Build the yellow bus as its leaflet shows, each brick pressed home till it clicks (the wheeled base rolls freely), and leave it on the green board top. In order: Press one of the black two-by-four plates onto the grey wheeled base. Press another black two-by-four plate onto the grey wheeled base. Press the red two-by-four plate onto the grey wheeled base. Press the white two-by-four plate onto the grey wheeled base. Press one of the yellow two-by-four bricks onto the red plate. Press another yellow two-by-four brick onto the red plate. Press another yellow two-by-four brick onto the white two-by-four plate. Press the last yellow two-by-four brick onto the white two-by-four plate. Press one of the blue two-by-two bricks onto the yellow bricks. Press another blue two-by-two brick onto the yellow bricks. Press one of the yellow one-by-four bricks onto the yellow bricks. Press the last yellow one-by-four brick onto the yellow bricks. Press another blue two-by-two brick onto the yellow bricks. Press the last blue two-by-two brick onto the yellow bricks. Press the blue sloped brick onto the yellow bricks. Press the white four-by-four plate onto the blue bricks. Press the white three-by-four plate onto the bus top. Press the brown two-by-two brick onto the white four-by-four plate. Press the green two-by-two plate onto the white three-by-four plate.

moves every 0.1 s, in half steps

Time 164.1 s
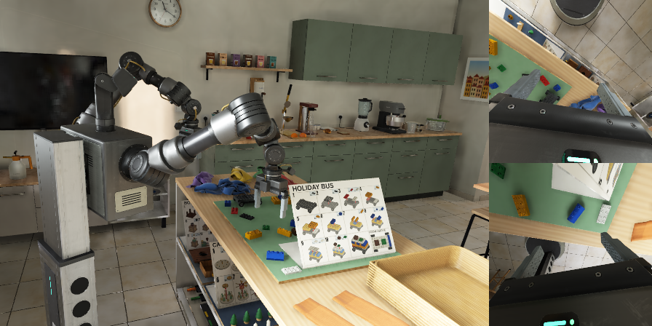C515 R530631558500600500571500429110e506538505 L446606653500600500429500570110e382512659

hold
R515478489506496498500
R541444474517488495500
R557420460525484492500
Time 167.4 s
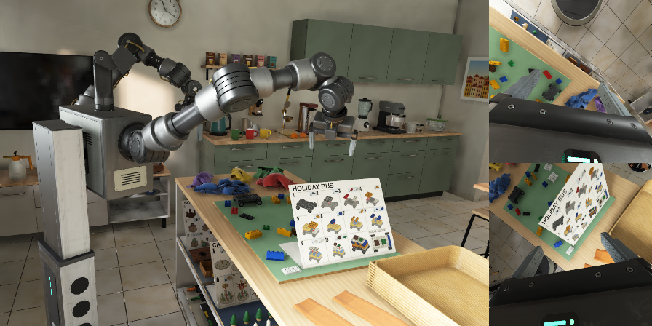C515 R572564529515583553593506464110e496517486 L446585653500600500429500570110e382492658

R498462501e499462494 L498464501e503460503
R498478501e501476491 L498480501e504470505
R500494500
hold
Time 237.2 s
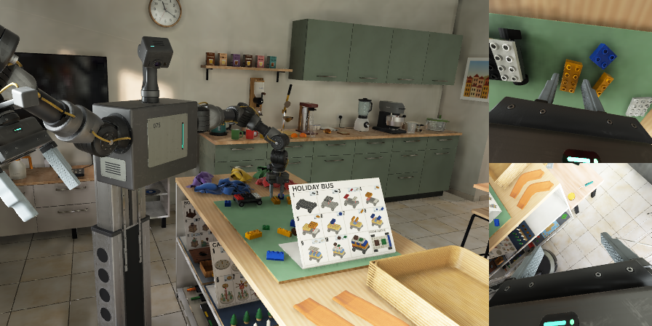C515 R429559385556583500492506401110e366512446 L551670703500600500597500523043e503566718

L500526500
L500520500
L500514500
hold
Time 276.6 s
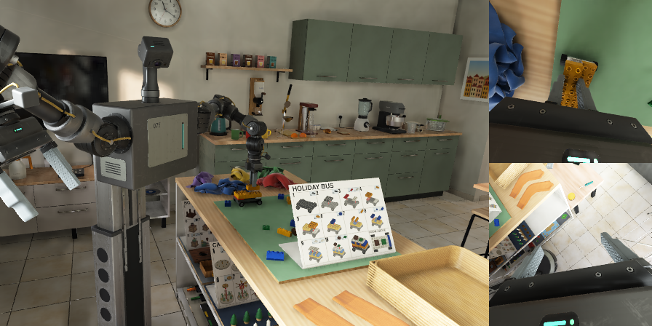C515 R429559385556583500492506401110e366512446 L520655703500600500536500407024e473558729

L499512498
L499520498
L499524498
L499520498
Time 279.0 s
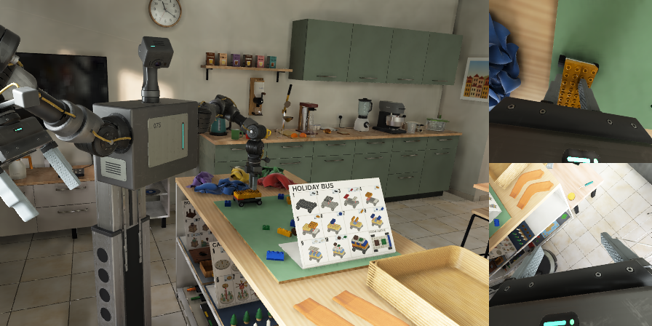C515 R429559385556583500492506401110e366512446 L520658702500600500536500407032e474558729

L498500501
L500500500500500500480
hold
hold
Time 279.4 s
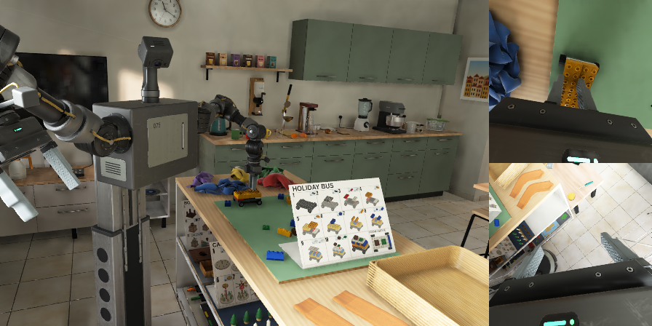C515 R429559385556583500492506401110e366512446 L520658702500600500536500407018e474558729

hold
hold
hold
L500504500
L500512500
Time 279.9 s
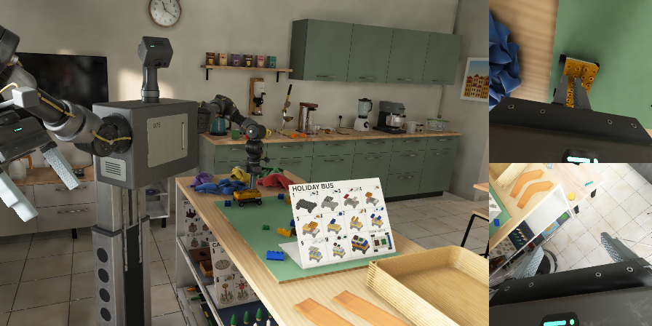C515 R429559385556583500492506401110e366512446 L519659702500600500536500407012e474558729

L501518502
L501518502
L499520503
L501526502499500503500
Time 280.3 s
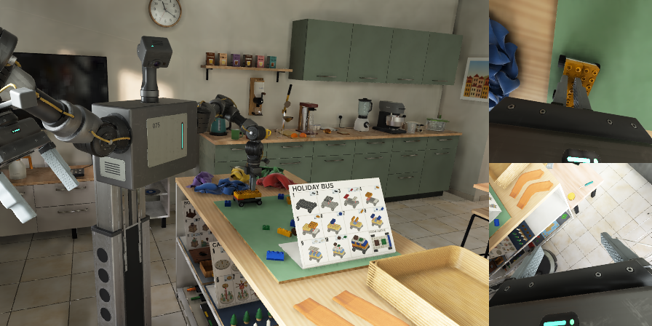C515 R429560385556583500492506401110e365512446 L519660702501600500536500407013e475558729

L502526504e510514498
L502520504
L501514502
L501508502500500500500
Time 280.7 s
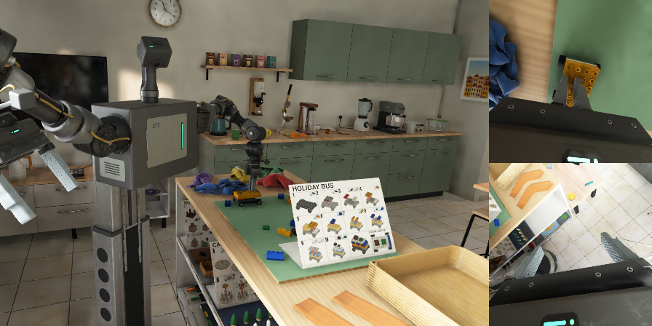C515 R429560385556583500492506401110e366512446 L519661702500600500536500407013e475559729

L501504502
hold
hold
hold
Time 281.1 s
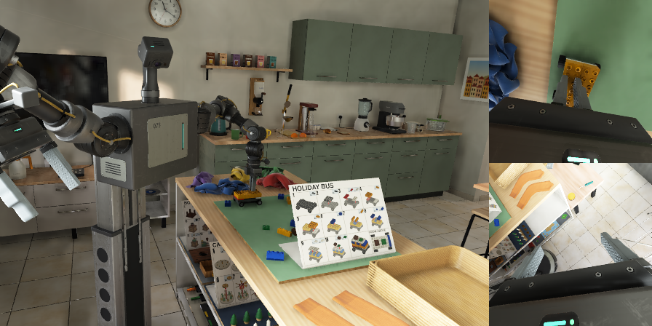C515 R429559385556583500492506401110e366512446 L520661702500600500536500407013e475559729

hold
hold
L501484502
L498466501
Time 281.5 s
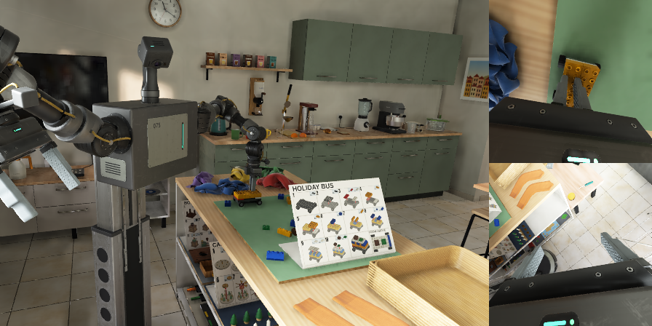C515 R429559385556583500492506401110e366512446 L519660702500600500535500407012e475559729

L489458494500502500500
L474464485500506500531
L459472476500510500500
L448484470500514500500e466494506
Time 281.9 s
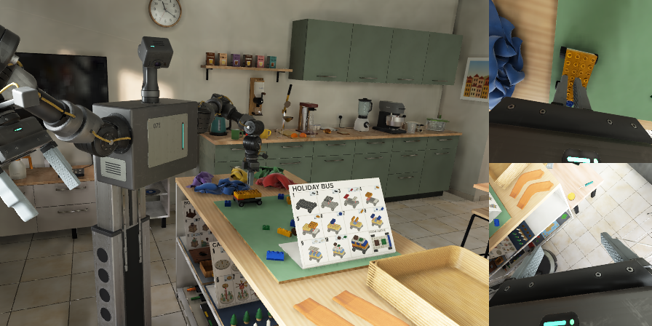C515 R429559385556583500492506401110e366512446 L515652700500600500532500405015e470556729

L436502462500518500500e469500504
L427520457500520500500e477502503
L425538456500520500500e486510502
L429548456498520501500
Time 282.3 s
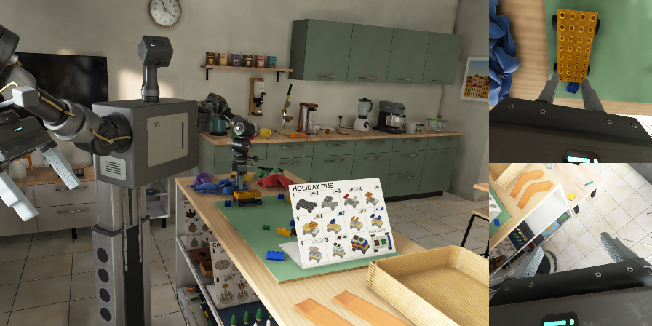C515 R429559385556583500492506401110e365512446 L503654693500600500521500402043e465557730

L441554464498518501500
L453550472498516501500
L467542479500512500500
L474532485500508500500
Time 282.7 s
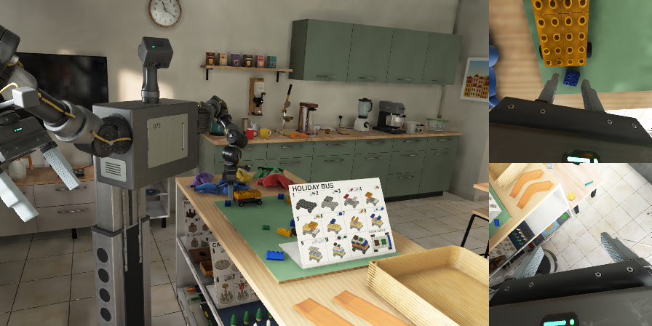C515 R429559385556583500492506401110e366512446 L491666685500600500508500400043e467561730

L486518493
L495506498
hold
hold
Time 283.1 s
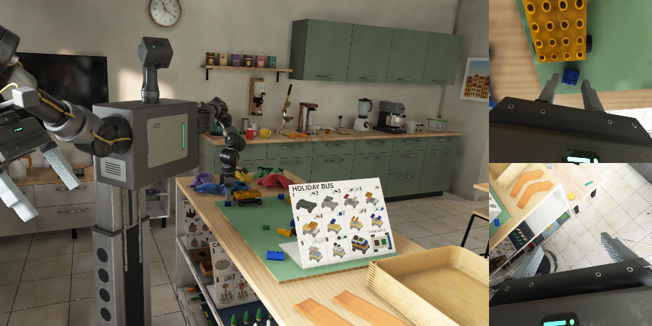C515 R429559385556583500492506401110e366512446 L489668684500600500506500400043e467562730

hold
L500510500500502500500
L498522501
L500528500e506518499
L500524500
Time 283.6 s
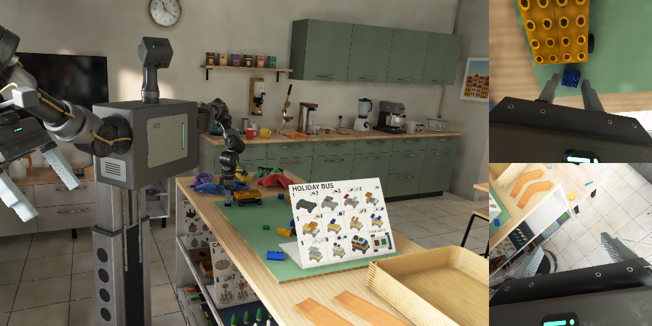C515 R429559385556583500492506401110e366512446 L489671684500600500506500400043e469564730

L500518500
L498512501
hold
L500502500
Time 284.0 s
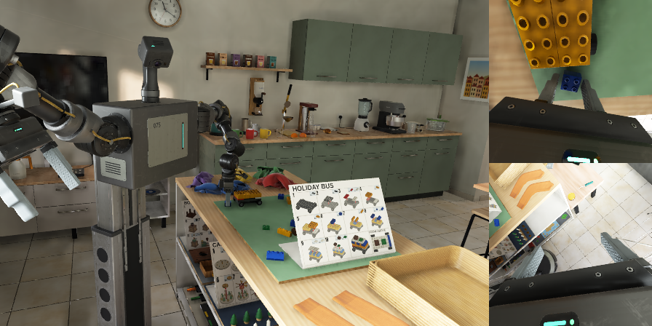C515 R429559385556583500492506401110e365512446 L489674684500600500505500400043e469565730

hold
L500502500500500500460
L500500500500500500460
L500500500500500500460
L500500500500500500469
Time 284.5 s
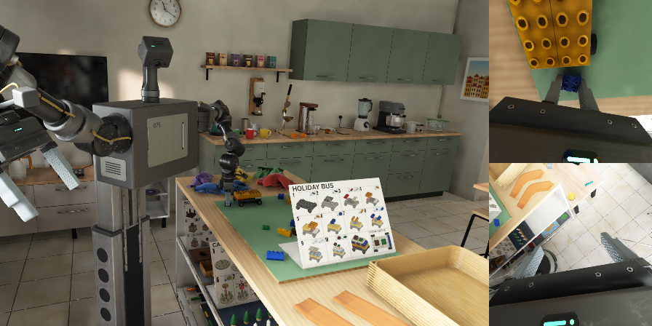C515 R429559385556583500492506401110e365512446 L489674684500600500505500400030e470565730

hold
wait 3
L500474500
L502446499
L508432503500496500500
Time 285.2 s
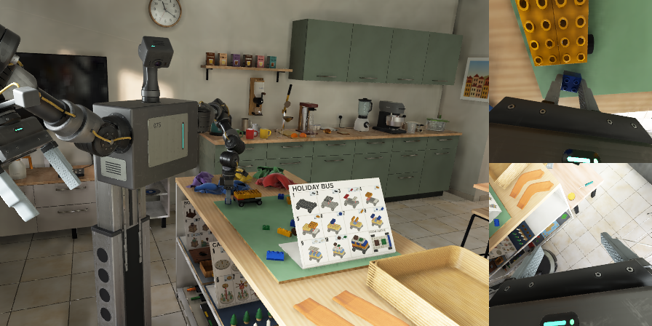C515 R430559385556583500492506401110e365512446 L489669684501600500505500400030e468562730

L518434507501492502500e487470501
L535442511501486502500e497478499
L552452515501482502500
L570468520500478500500
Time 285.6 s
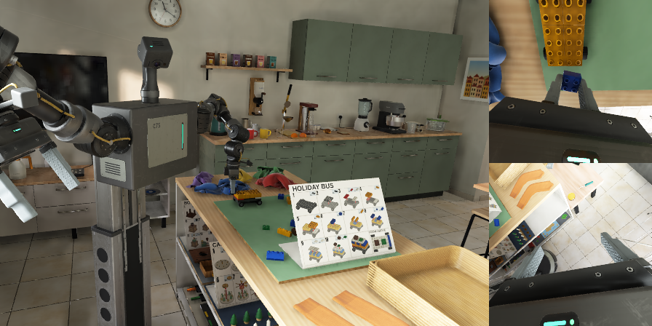C515 R429559385556583500492506401110e366512446 L495657686500600500514500401030e466557730

L578484525500474500500
L576496524500476500500
L564504518502480499500
L549508514502484499500
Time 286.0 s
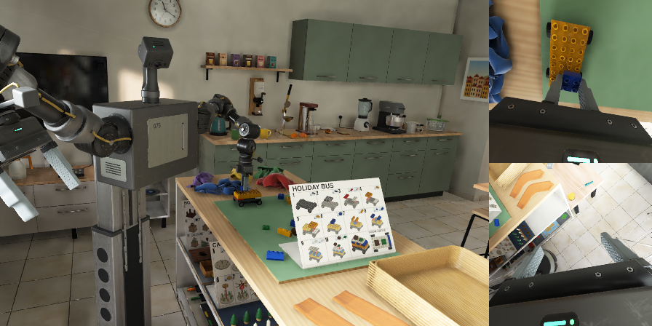C515 R429559385556583500492506401110e366512446 L510656691500600500530500405030e473557729

L535510511500488500500
L519506505
L505502502
hold
